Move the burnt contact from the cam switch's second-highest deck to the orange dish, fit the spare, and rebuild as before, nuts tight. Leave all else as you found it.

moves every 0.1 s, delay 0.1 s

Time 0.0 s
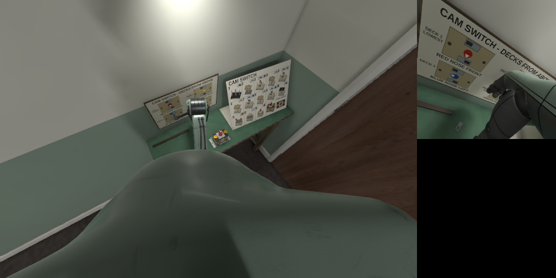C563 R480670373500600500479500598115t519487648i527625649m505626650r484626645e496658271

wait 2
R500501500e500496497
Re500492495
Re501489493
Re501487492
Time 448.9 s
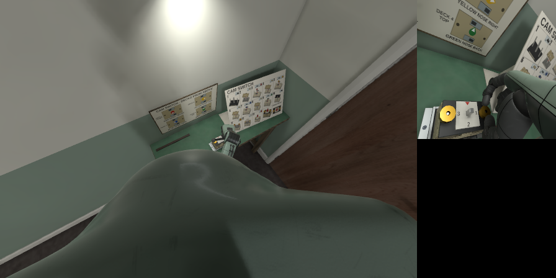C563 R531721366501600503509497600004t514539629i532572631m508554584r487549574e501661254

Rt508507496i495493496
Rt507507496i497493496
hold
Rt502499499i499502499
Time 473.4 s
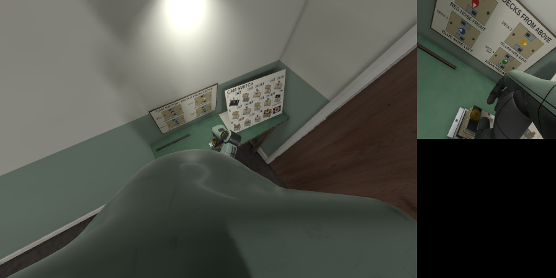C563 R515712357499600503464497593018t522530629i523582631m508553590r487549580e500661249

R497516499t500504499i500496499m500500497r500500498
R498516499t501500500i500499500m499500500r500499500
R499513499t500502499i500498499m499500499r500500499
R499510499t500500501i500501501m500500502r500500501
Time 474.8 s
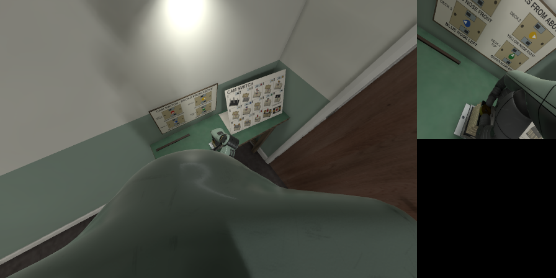C563 R514722357499600503464497593009t522537629i523577631m508553590r487548579e499661248

Rt500503498i501493497m500500496r500500496
Rt500504498
Rt501502500i501496499m500500496r500500496
Rm500500496r500500497
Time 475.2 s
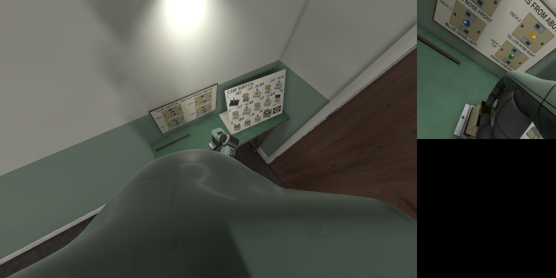C563 R514722357499600503464497593008t522537628i524575630m508553586r487548576e500661248

Rm500500496r500501497
Rt500502499
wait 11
Rt501504498i501497498m500500502r500500501
Rt500498500i500504500m500500503r500500503
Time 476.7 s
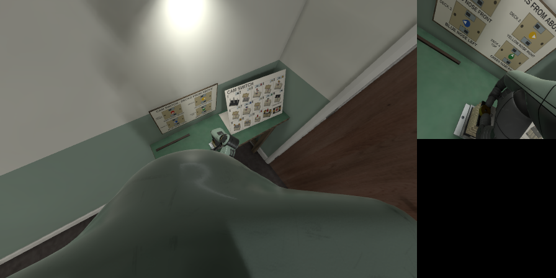C563 R514721357499600503464497593008t522537628i524575631m508553581r487549572e499661249

Rt499497500i502505500m500500504r500500504
Rt494498500i506503500m500500503
Rt489500500i511498500m500500503r500500502
Rt487503500i512495500r500500502
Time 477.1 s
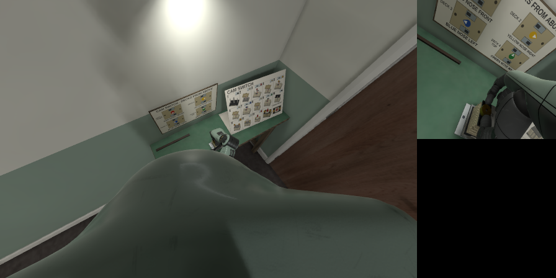C563 R514722357499600503464497593012t519535628i529579630m508553586r486549576e499661248

Rt491504500i508494500m500501502
Rt497506500i501493499r500500502
Rt504509499i496492498m500500502
Rt506510498i494491497
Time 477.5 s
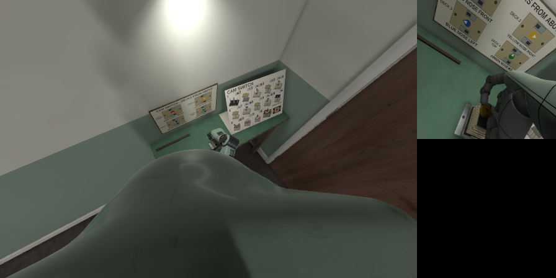C563 R514722357499600503464497593003t508540628i538571630m508553588r486549578e499661248

Rt506506499i495494498m500500501r500500501
R500500500t507505498
Rt508504498i495495497
Rt509504497i494495497
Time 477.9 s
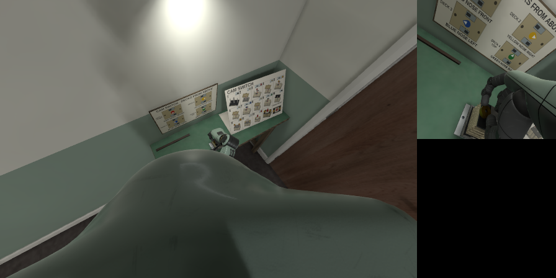C563 R514721357499600503464497593001t510542629i535571631m508553589r486549580e500661249

Rt510504497i494495497m500500501
Rt510505496i494495496r500500501
Rt511506496i495494496
Rt511507496i496493496
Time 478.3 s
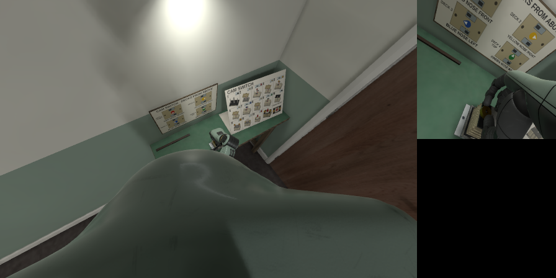C563 R514721357499600503463497593006t515539628i528574632m508553590r486549580e500661249

hold
Rt506506497i499494498
R498501498499500500500t505502498i500500499
Rt504498499i499505501
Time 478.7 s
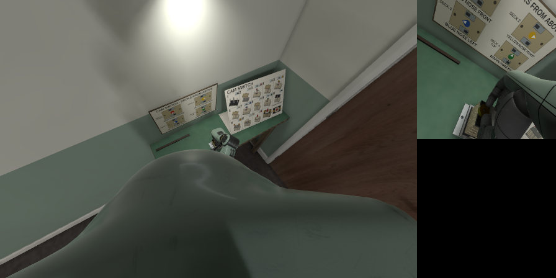C563 R514721357499600503463497593007t520538629i524574630m508553590r486549580e499661249

Rt503497499i499506501
hold
Rt499498500i500502500
Ri501500500
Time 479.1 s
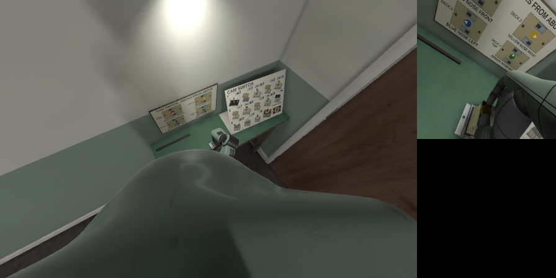C563 R514722357499600502463498593013t524534627i523580631m508553590r486549580e500661249

Rt500499500i500499500
Ri499500500
Rt499498501r500499499
Rm500499499
Rt499498501i500502499
Rt500497500i500503499
Rt500498500
Ri500501500
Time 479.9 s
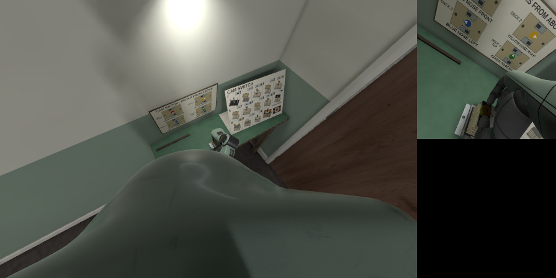C563 R514722357499600502463498593016t523532628i523581630m508552589r486548579e500661249

R500499500
R500494500
R500490500
R500489500
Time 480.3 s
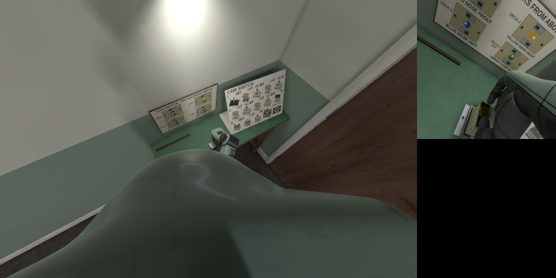C563 R514720357499600502463498593018t523531628i523582630m508552589r486548579e500661249

R500491500
R500495500
hold
hold
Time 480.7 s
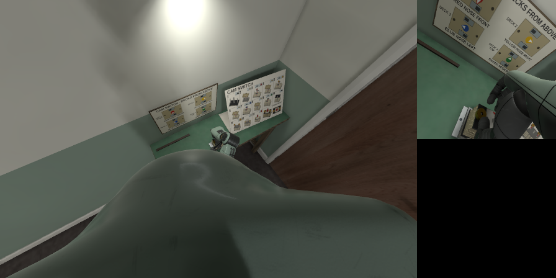C563 R514717357499600502463498593018t523531628i523582630m508552589r486548579e499661249

Ri500500501
Rt500496506i498505508
Rt500484516i497519517
Rt500470519i497533517
Rt500464512i499533508
Rt498473503i500518501
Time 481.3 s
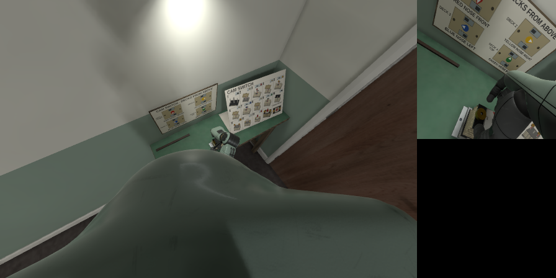C563 R514717357499600502463498593045t523514645i519604648m508552589r486548579e500661249

Rt497487499i500508499
hold
Rt499499500
R501498500t500501500i500493501
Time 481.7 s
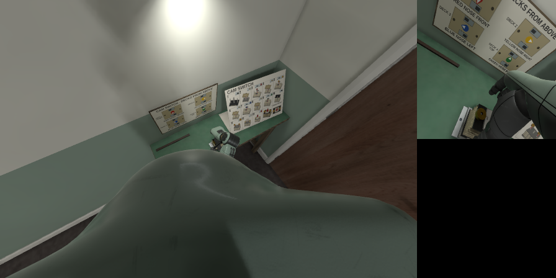C563 R514717357499600502463498593082t520487648i519625648m508552589r486548579e500661249

R503493500500503500500t500505501i500490501
R507489502500507500500t500509501i500489501
R516488504500510500500t500511501i500490500
R525488506500513500500t500509500i500490500
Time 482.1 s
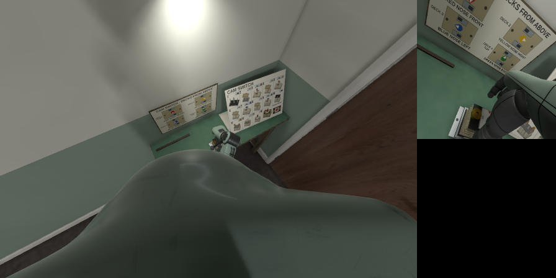C563 R516713357499600502470498595070t520493649i519613650m508552589r486548579e499661248

R532492507499515500500t500506499i500489500
R536497509499516500500t499505498i500490500
R537502509500517500500t499507500i500489500
R537505509500517499500t500509500i500489500
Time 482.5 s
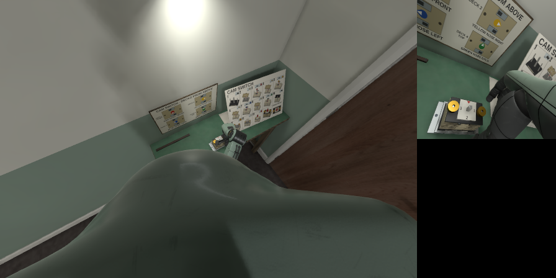C563 R531711361499600502493498600053t519504649i519599650m508552589r486548579e501661252

R536508509499517499500t500510500i500489500
R534512508499517499500t500511500i500495500
R530516507500516499500t500511500i500495500
R524518506500514499500t500511500i500496500
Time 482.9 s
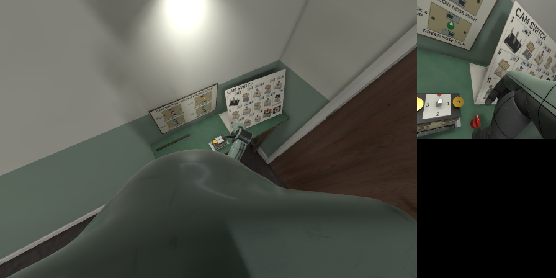C563 R547715364499600500519500598035t519516649i520588650m508552589r486548579e505660257

R515516504500510499500t500506500i500499500
R506513501500506499500i500495500
R501507500500503499500i500498500
Rt500503500
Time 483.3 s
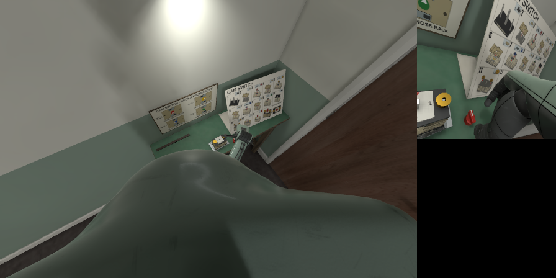C563 R553722365499600500533500595025t519524649i520584650m508552589r486548579e506660260

Rt500502500i500498500
Rt501506499i501494499m500500499r500500499
R500502500t500502500i500501500m500500501r500500501
R498507501500498500500r500500501
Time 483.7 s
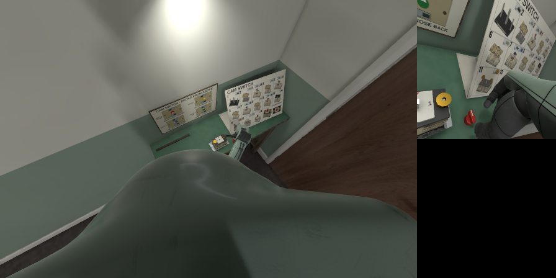C563 R553722366500600500533500594019t520528648i520581650m508552588r486548579e506660260

R496512501500496500500i499503500
R495515501500495500500
R497517501500496500500
R499516501
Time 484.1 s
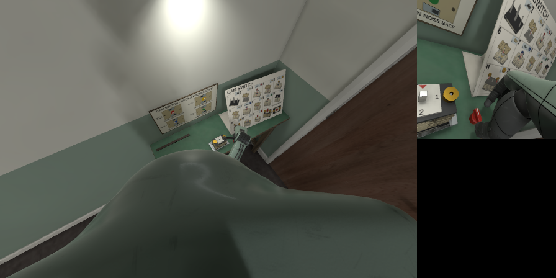C563 R551727366500600500527500596022t519527649i520584650m508552590r486548580e506660260

R500514500
R500511500
R499509499
R499505500
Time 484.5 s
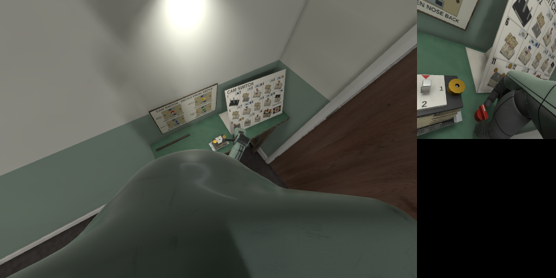C563 R551733366500600500527500596022t519527649i520584650m508552590r486548580e507660261

R500502500
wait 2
Rt500503500i500499500
R500500500500499500500t500506500i500497500
hold
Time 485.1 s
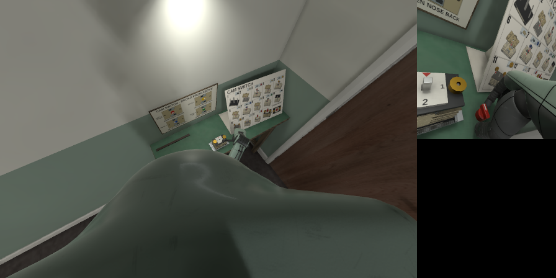C563 R551734366500600500527500596021t519528649i520584650m508552590r486548580e507660262

Rt500505500i500496500
Rt500504500i500496500
Rt500504500
Rt500504500i501496500
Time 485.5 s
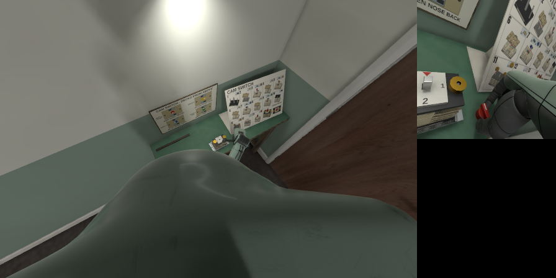C563 R551734366500600500526500597012t520535649i520580650m508552590r486548580e507660262

Rt500501500i501496500
Rt500504499i500496499m500500499r500500499
Rt501510497i501491497m500500496r500500496
R499499500t502516495i502487496
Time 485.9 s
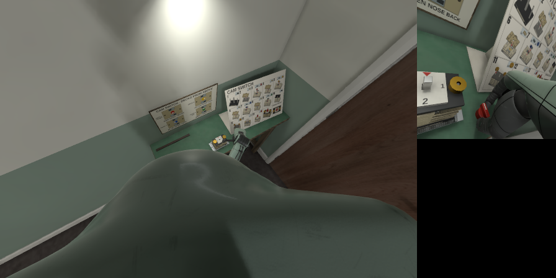C563 R551734366500600500526500597009t520536649i521577650m508552589r486548580e507660262

R499493500m500500496r500500496
R499485499t501514496i502486496m500500496r500500497
R497475499500501500500t500511497i501488497m500500496r500500497
R494467499t501510498i501490498m500500496r500500497
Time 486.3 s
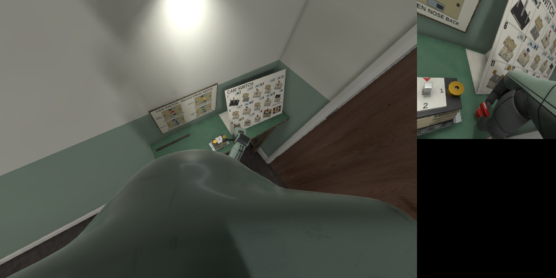C563 R550730366500600500526500597007t520538648i521577650m508552584r486548574e507660261

R486463497500501500500t501508498i501492498m500500496r500501497
R477464495t501510497i501490497m500500496r500501497
R468471494499501500500t502512497i502488497m500500496r500501497
R462479493499502501500t502514496i502487496m500501497r500501497
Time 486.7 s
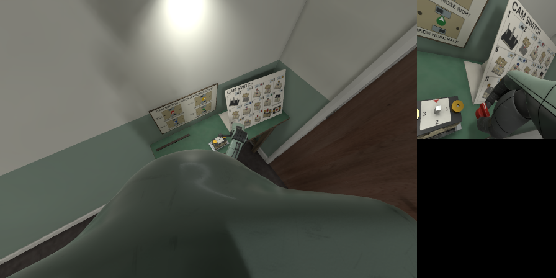C563 R543714364500600501528499596008t519538648i521577650m508552578r486549571e503661256

R461487493i502486496r500501498
R464493493500501500500m500501499r500502498
R473498495
R482500497
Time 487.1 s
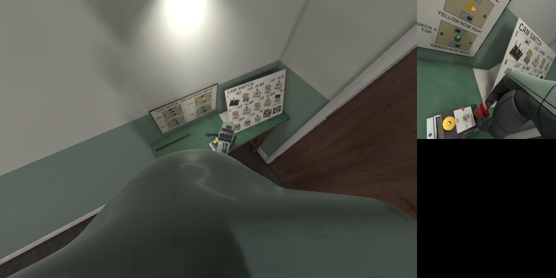C563 R527708361501600501530499595008t520538648i521577650m508553576r486551568e499661249

R491500498
Rt502512497i502489497
R500500500500500501500t501510497i501490497
Rt501505499i501495499
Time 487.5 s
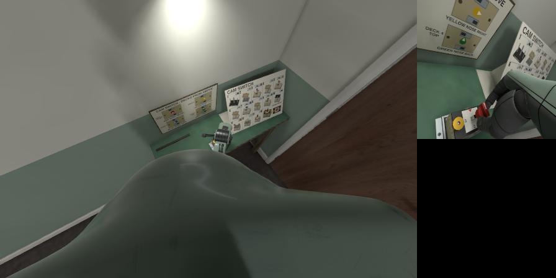C563 R523708361500600501530499595008t520538648i521577650m508554576r486552567e499661247

R500501500
R498505500500499500500r500500501
R496509500500498500500m500500501
R497510500500498500500
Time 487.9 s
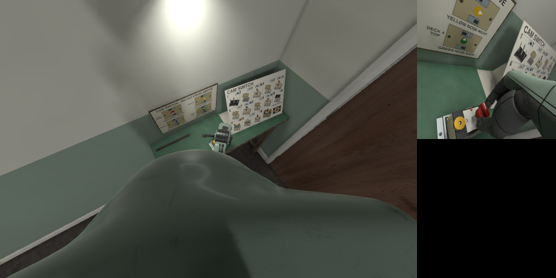C563 R523710361500600501529499596009t520537649i521577650m508554576r486552568e499661247

R499508500
R500506499
R500505499
hold
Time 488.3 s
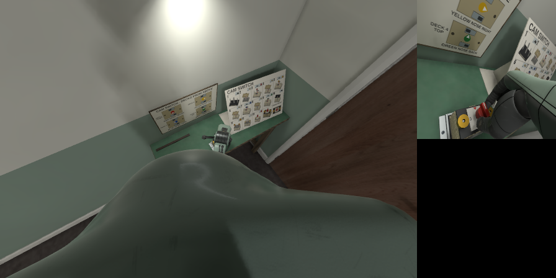C563 R522713361500600501528499596009t520537649i521577650m508554577r486552568e498661246

hold
hold
R500503500t501510498i501491498
R500506500t501511497i501490497
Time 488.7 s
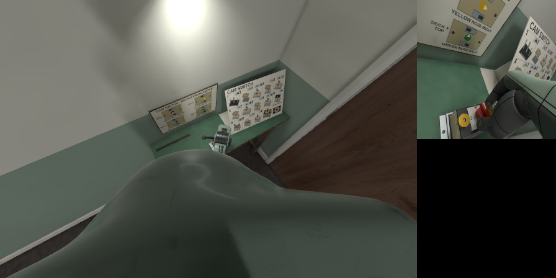C563 R522714360500600501528499596009t520537649i521577650m508554577r486552568e498661246

R500507500t501511497i501489497m500500499
R499507500t502511497r500500499
R499509500t502514496i502487497
R499510500t502516495i502485496
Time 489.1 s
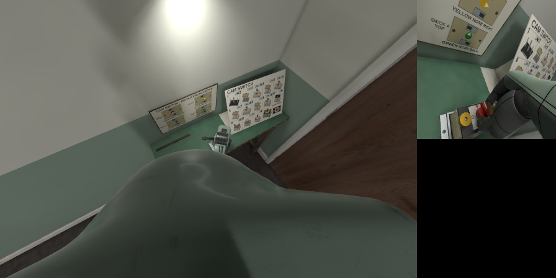C563 R522716361500600501528499596008t519538648i521576649m508554576r486552568e498661246

R499509500t503519494i503483495
Rt504521493i503481494
Rt504524492i504478492
Rt504524492i504477492
Rm500501500
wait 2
R499509500
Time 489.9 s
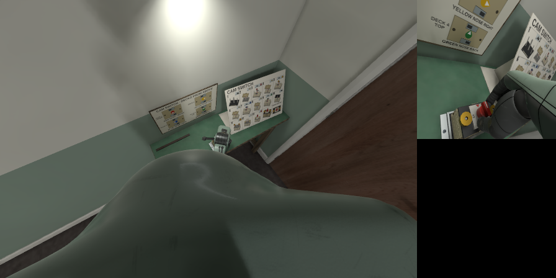C563 R522717361500600501528499596007t519538648i521576649m508554575r486552567e498661247

R499511500
hold
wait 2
R499508500
R499506500
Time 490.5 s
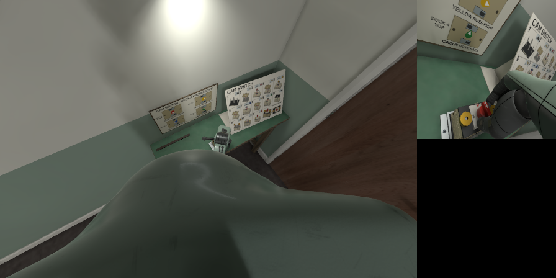C563 R522717361500600501528499596007t519539648i521576649m508554576r486552567e499661247

R499503500
R499500500
hold
hold
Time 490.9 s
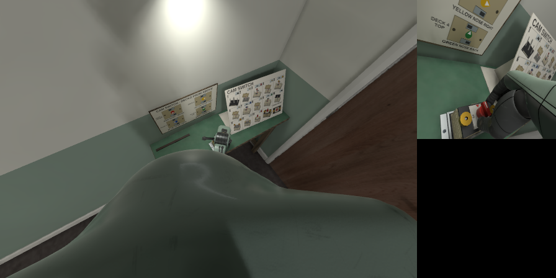C563 R522716361500600501528499596008t519538648i521576649m508554576r486552567e498661246

R499501500500499500500t502519494i503483494
Rt501506499i501494499
Rt500499500i500501500
R499500500
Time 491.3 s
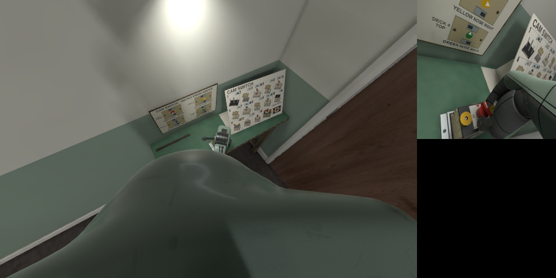C563 R522717361500600501527499596009t519538648i521576650m508554576r486552567e498661246

R499498500t501499500
R500495500500502500500i500500499
R500493500500507500500t501497500i500502500
R499493500500513500500i499503500
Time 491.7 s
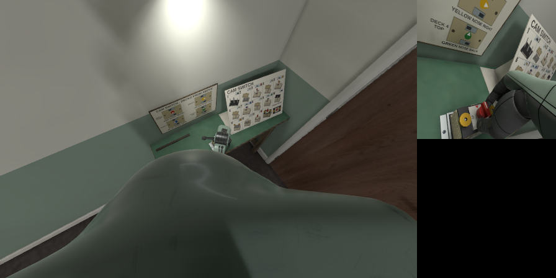C563 R522715361500600501530499595012t519536649i521578649m508554576r486552567e498661246

R499494500500516500500
R500494500500516500500t500497500m500499506r500498505
R500495501500515500500m500498509r500497508
R500497501499515500500m500498509r500497508
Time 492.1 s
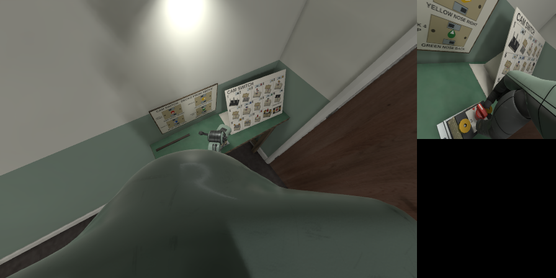C563 R522712361500600501552499586016t519532648i520581649m508553579r486550570e498661246

R500499500499516500500t500499500m500498505r500499507
R500499500500516500500m500499504
R500500500500516500500m500500503r500500503
R499500500499516500500
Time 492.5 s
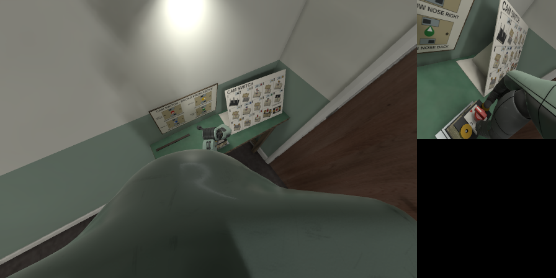C563 R522712361500600501571500570016t519531648i520581650m508551587r486548578e499661249

R499500501499515500500m499501502
R499500501500514499500
R500500500500509499500
R500500500m500501501
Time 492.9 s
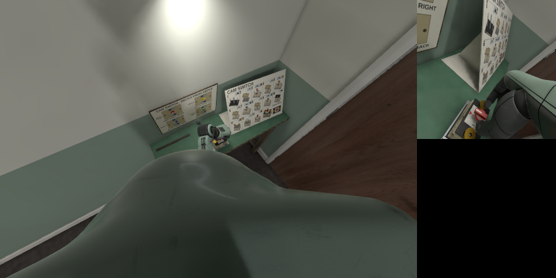C563 R522712361500600501585499553016t519531648i520581650m508552589r487548579e498661254

hold
hold
R500501500t500503500i500499500
Rt500504500i500497500
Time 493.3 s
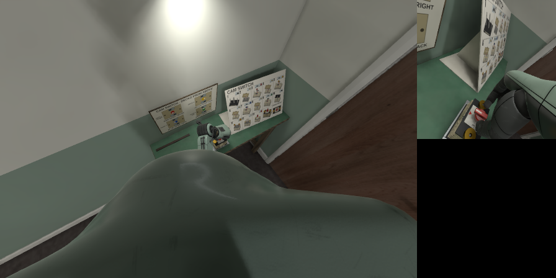C563 R522712361501600501585499552017t519531648i520581650m508552590r487548579e498661255

R499501501t500504500
Rt500504500i500497500
R500501500t500503500i500497500
Rt500503500i500497500
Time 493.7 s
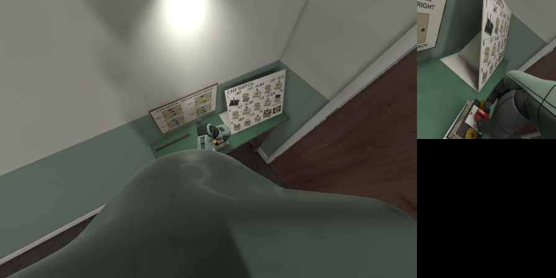C563 R522712361501600501585499552010t520536648i520579650m508552590r487548579e498661255

Rt500503500i500497500
Rt500503500i500497500
Rt500504500i501497500
Rt500499500i501496500
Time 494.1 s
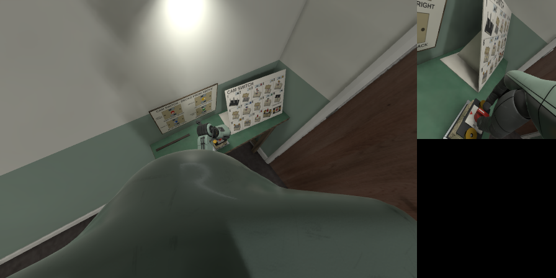C563 R522712361501600501585499552006t520539649i521575650m508552590r487548579e498661255

Rt500498500
Ri500497500
Ri500496500
R500503500t500501500i499500500
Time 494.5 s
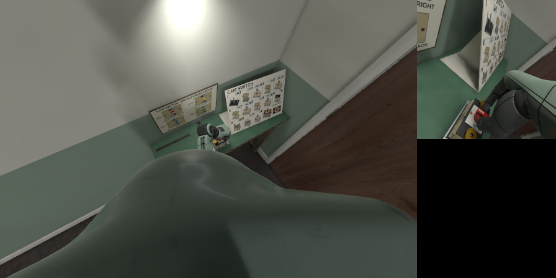C563 R522712361501600501585499552005t520538649i522572650m508553590r487548579e498661255

R500506500t500508498i500496498m500500498r500500499
R500509499m500500497r500500498
R500510499i501495499m500500497r500501497
R500510500499500501500t501507499m500500498
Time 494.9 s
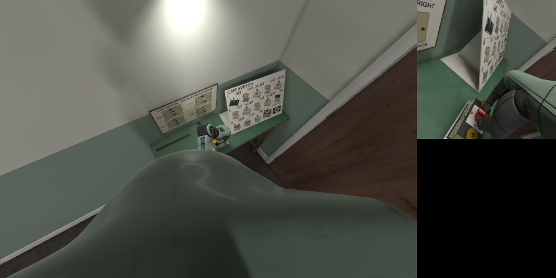C563 R522713362501600501585499552004t519539648i521571649m508553588r487548578e498661256

Rm500500498
hold
hold
R500506499t501505499i501496499
R500503499t500502500i500499500
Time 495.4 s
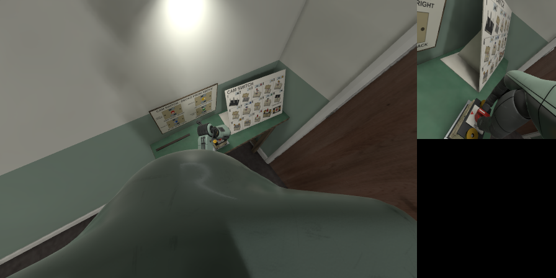C563 R522713362500600501585500552004t519539649i522571650m508553585r486549576e498661256

R500501499t500499500i499500500
R500498499i500501500
Rt500499500
R500498500t500498500i500501500
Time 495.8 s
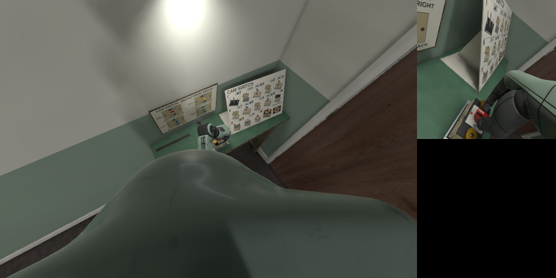C563 R522712361500600500585500552006t519538649i521572650m508553585r486549576e498661255

R500491500t500496500i500503500
R499483500t500493500i499508500m500500502r500500501
R498476499t500491500i498511500r500499502
R497471496t500490500i498512500m500500502r500499503
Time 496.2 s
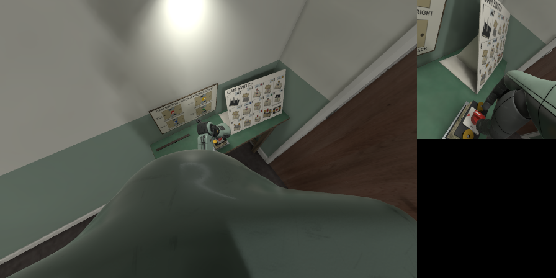C563 R521707361500600500585500552014t519532649i521577650m508553587r486549577e498661255

R495464491t501489500i499512500m500500502
R492461487t500489500i499512500
R492468488t500489500i499511500
R495479492t500489500i500511500m500500501
